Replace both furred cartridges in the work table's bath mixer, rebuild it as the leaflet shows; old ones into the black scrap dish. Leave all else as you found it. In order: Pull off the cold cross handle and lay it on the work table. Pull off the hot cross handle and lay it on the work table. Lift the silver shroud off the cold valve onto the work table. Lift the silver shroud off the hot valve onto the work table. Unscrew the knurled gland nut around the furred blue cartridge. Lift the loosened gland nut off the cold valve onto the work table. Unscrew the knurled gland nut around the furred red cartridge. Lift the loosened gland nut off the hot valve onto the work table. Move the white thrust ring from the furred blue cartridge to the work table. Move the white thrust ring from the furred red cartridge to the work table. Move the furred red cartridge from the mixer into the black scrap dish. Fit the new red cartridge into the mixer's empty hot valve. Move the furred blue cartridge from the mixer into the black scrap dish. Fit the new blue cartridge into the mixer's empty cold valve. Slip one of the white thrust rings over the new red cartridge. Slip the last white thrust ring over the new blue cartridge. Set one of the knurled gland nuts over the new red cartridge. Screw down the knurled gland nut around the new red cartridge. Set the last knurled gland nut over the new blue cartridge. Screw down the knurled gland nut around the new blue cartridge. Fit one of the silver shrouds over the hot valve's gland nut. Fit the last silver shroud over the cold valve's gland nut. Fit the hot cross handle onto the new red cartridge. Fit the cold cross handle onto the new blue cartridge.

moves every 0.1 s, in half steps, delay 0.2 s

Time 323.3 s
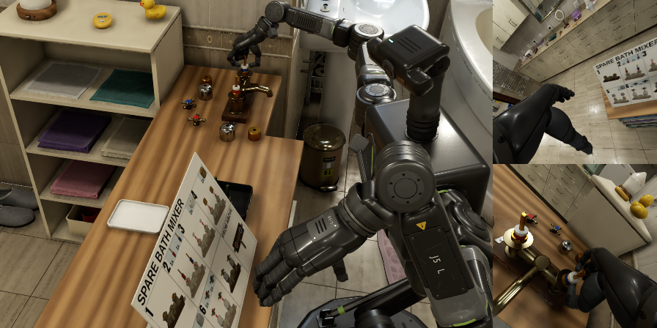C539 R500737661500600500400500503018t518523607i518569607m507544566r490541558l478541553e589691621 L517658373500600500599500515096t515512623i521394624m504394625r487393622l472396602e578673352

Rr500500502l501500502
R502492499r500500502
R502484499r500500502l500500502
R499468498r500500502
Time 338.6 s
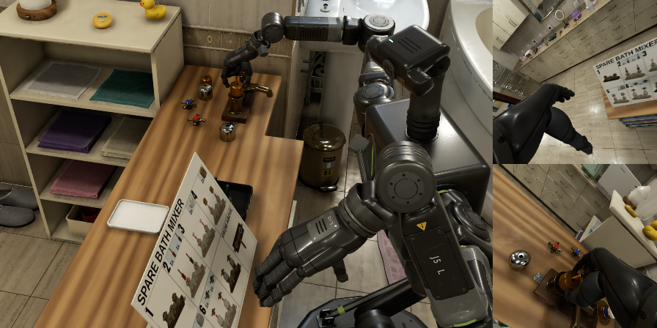C539 R493732626500600500401500511028t513517624i515575625m507544564r490542556l478541552e595684619 L517658373500600500599500515096t515512623i521394624m504394625r487393622l472396602e578673352

Rm500500506r500497504l501498504
Rm500499505r500498503l501499504
R498500504r500499503l501499503
R486502520l500500502
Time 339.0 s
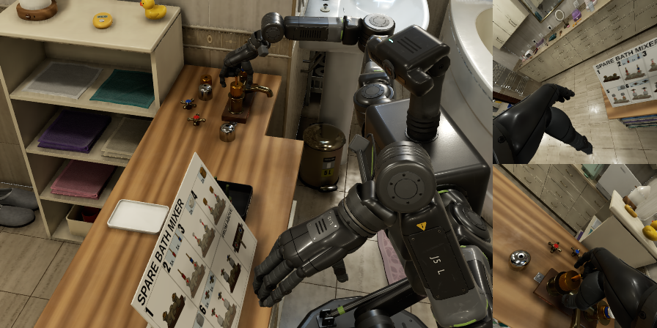C539 R493732626500600500401500512041t515508624i515585625m507544572r490539562l479539557e595684619 L517658373500600500599500515096t515512623i521394624m504394625r487393622l472396602e578673352

R474504534r500501501
R468506521r500501501
R468504498
R484500477r500501501
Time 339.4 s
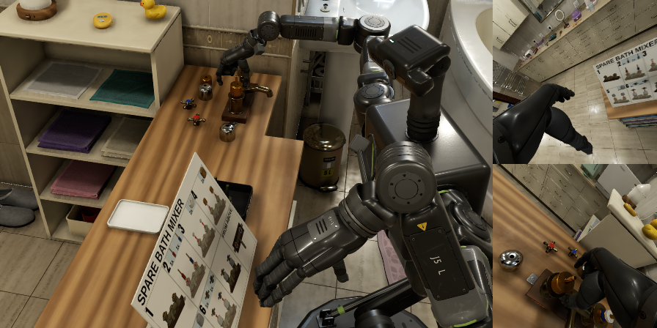C539 R490733630500600500401500512041t515508624i515585625m507543574r491539565l479539559e592685620 L517658373500600500599500515096t515512623i521394624m504394625r487393622l472396602e578673352

R497498467500502500500
R497498464t506507501
R488498465t510508501
R475498470t511511501
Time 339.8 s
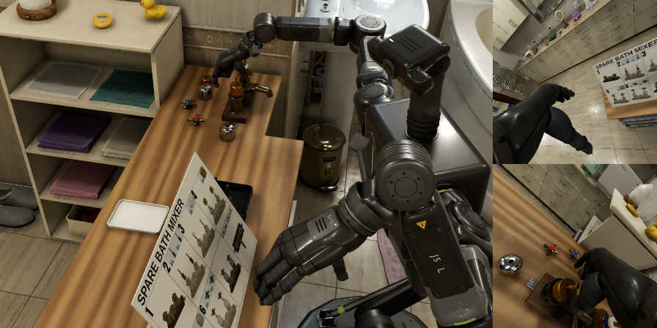C539 R488734627500600500401500512047t507502623i515585625m507543574r491540566l479539560e589685620 L517658374500600500599500515096t515512623i521394624m504394625r487393622l472396602e578673352

R466498478t511515501
R461498493t506518500
R465500507t501517500
R474500523t498510500
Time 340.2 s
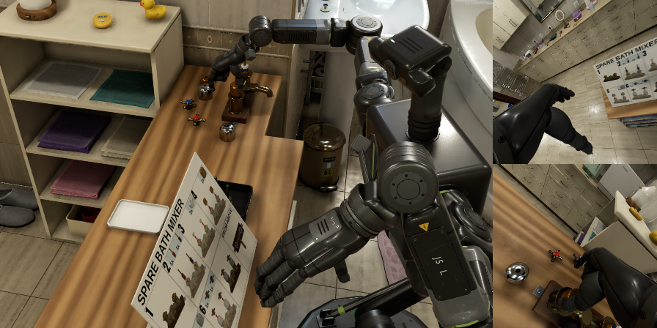C539 R483733622500600500401500512045t522505624i515585625m507543574r491540566l479539560e586686620 L517658373500600500599500515096t515512623i521394624m504394625r487393622l472396602e579673352

R484500528t496499500
R502498531t494495500
R516498528t494492500
R528498520t493491500
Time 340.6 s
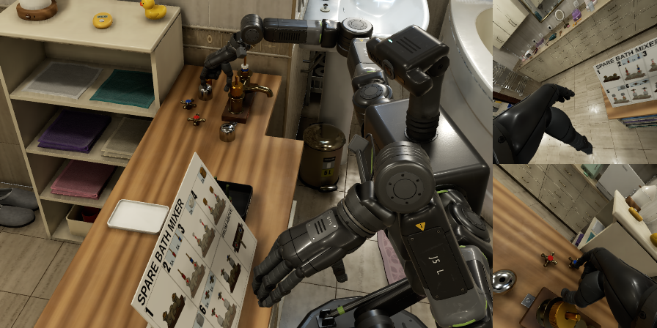C539 R478734626500600499401500512033t521517624i515585625m507543574r491540566l479539560e580688621 L517658373500600500599500515096t515512623i521394624m504394625r487393622l472396602e579673352

R538500510t493487500e534496498
R540500497t495483500
R539500484t500478500
R527498470t505479500
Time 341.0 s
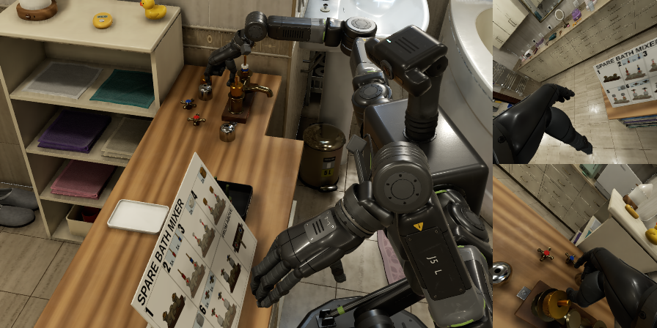C539 R482733630500600500401500512028t510522623i515585625m507543574r491540566l479539560e583687621 L516658373500600500599500515096t515512623i521394624m504394625r487393622l472396602e579673352

R513498462t510486500
R495498464t511495501
R484498470t509502501
R475500482t505506501
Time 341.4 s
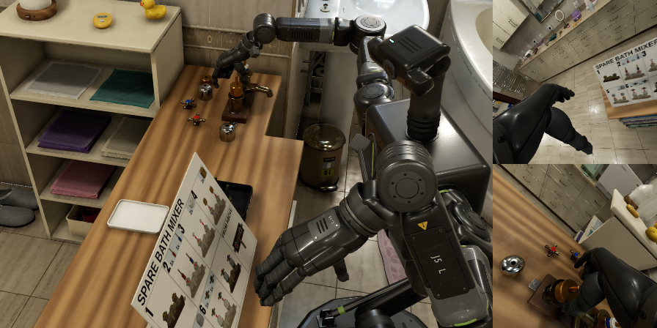C539 R487733626500600500401500512053t512497623i515585625m507543574r491540566l479539560e589686620 L517658373500600500599500515096t515512623i521394624m504394625r487393622l472396602e578673352

R470500492t502508501
R469498502t499510501
R471500515t496511500
R480500528t494512500
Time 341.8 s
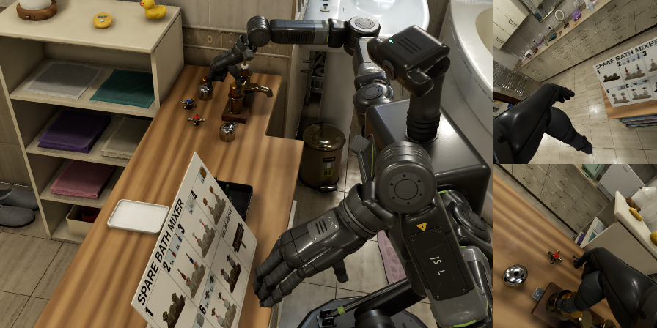C539 R482733622500600499401500512051t521498624i515585625m507543574r491540566l479539560e585686621 L517658373500600500599500515096t515512623i521394624m504394625r487393622l472396602e578673352

R491500536t493509500
R510500536t491506500
R526500529t491500500
R536500518t491496500
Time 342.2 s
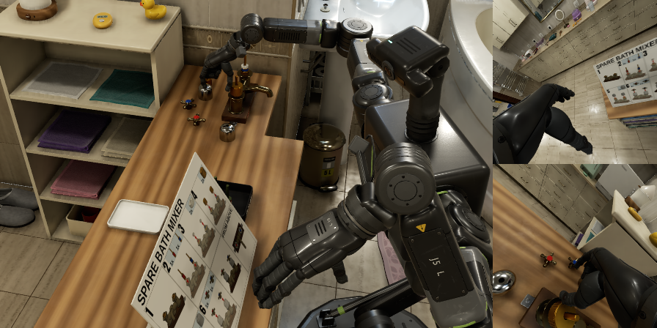C539 R478733627500600499401500513035t521514624i515585625m507543574r491540566l479539560e580688621 L517658373500600500599500515096t515512623i521394624m504394625r487393622l472396602e578673352

R540500504t492489500
R538502489t496484500
R531502477t501480500
R517500466t506482501
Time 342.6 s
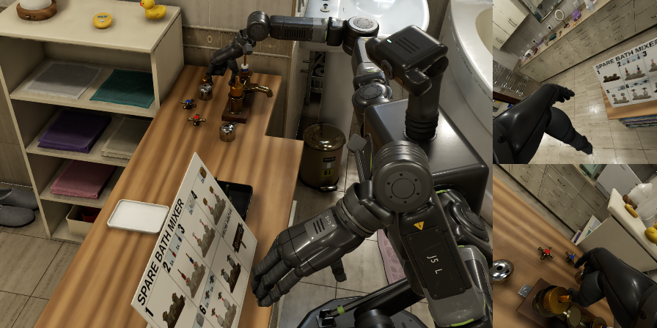C539 R484733630500600500401500512028t507522623i515585625m507543574r491540566l479539560e585686621 L516658374500600500599500515096t515512623i521394624m504394625r487393622l472396602e578673352

R504496460t510489501
R490496467t513496501
R477498474t514502501
R469500483t511506501
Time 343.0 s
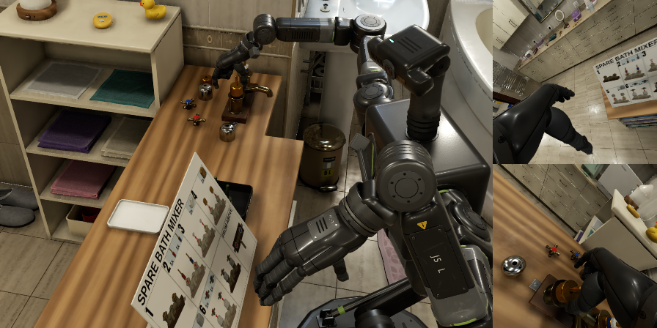C539 R487733625500600500401500512051t507499623i515585625m507543574r491540566l479539560e589685620 L517658374500600500599500515096t515512623i521394624m504394625r487393622l472396602e578673352

R465500495t506510501
R467500510t502511501
R473500521t498510500
R488500530t495508500
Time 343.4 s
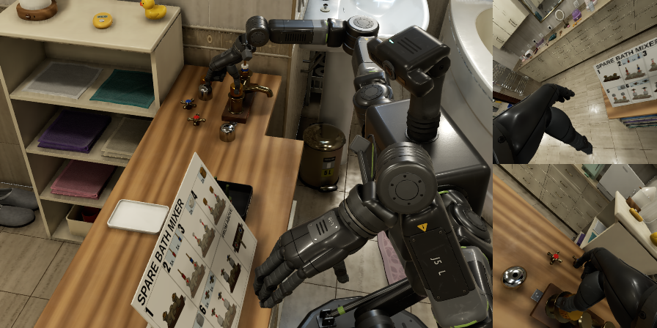C539 R481734622500600500401500512048t523502624i515585625m507543574r491540566l479539560e584686621 L517658373500600500599500515096t515512623i521394624m504394625r487393622l472396602e579673352

R504500535t493505500
R520498530t492501500
R533498520t491497500
R539500507t490491500e534496498
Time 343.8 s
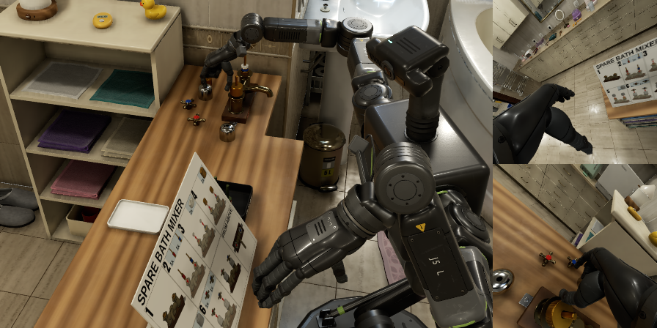C539 R478733628500600499401500512033t523516624i515585625m507543574r491540566l479539560e580687621 L517658373500600500599500515096t515512623i521394624m504394625r487393622l472396602e578673352

R540500497t492485500
R536502483t496479500
R527502470t502476500
R510500462t507480500
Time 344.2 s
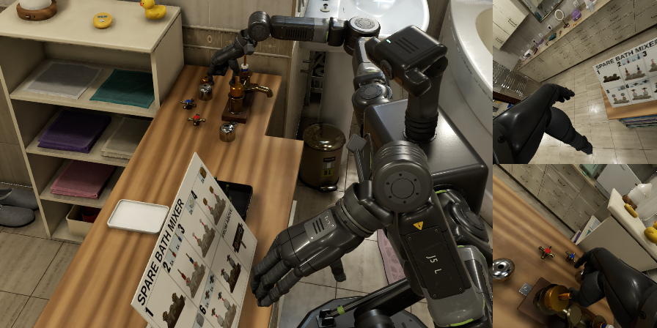C539 R484733630500600500401500512028t507522623i515585625m507543574r491540566l479539560e586686621 L516658374500600500599500515096t515512623i521394624m504394625r487393622l472396602e578673352

R495496461t512490501
R482498466t513499501
R476498472t512505501
R487500470t508510501
